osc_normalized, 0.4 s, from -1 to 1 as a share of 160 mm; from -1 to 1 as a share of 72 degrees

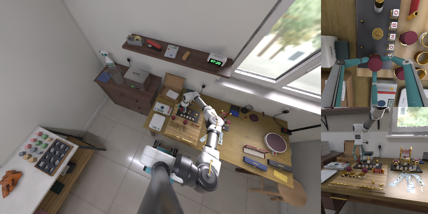R 615 -21 78, 0 0 -100, -90 44 0, 43, tips 0 -26 199, 25 14 199, -25 14 199. Base. Camera 35 17 1257, 39 17 -91, 38 -92 0

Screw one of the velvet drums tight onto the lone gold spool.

[-0.005, -0.004, -0.001, 0.001, 0.001, -0.642, 0.68, 0.000, 0.000, 0.000, 0.000, 0.000, 0.000, 0.000, 0.000, 0.000, 0.000, 0.000, 0.000]
